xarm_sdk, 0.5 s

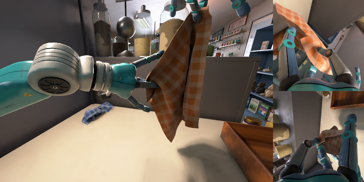R 482 -21 413, 60 -22 -77, -51 63 -58, 0, tips 0 -6 125, 85 0 118, 0 3 126, -76 0 122. L 455 68 245, 70 -68 -23, 70 71 4, 0, tips 0 5 125, 75 0 122, 0 -3 127, -83 0 119. Base. Head 17 17. Camera 165 28 316, 91 28 -30, 30 -95 0
right.set_servo_cartesian([482.4, -21.3, 413.3, -142.9, 15.7, -129.4])
right.set_gripper_position(0)
right.move_thumb(0.0, -5.5, 124.9)
right.move_index(84.9, 0.0, 117.6)
right.move_middle(0.0, 2.5, 126.4)
right.move_ring(-75.7, 0.0, 121.6)
left.set_servo_cartesian([454.8, 68.5, 245.4, 170.5, 76.4, 125.9])
left.set_gripper_position(0)
left.move_thumb(0.0, 5.0, 124.6)
left.move_index(74.8, 0.0, 122.3)
left.move_middle(0.0, -3.0, 126.6)
left.move_ring(-83.0, 0.0, 118.8)
base.move(0.0, 0.0, 0.0)
head.move(17.3, 17.1)

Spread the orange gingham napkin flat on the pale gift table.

right.set_servo_cartesian([482.3, -21.3, 413.4, -142.8, 15.7, -129.5])
right.move_thumb(0.0, 13.1, 113.3)
right.move_index(84.9, 0.0, 117.7)
right.move_middle(0.0, -24.3, 110.5)
right.move_ring(-75.8, 0.0, 121.5)
left.set_servo_cartesian([452.6, 69.2, 244.1, 171.4, 76.9, 126.8])
left.set_gripper_position(162)
left.move_thumb(0.0, 22.3, 123.2)
left.move_index(92.9, 0.0, 111.4)
left.move_middle(0.0, -22.2, 124.1)
left.move_ring(-92.2, 0.0, 111.7)
head.move(17.3, 17.2)
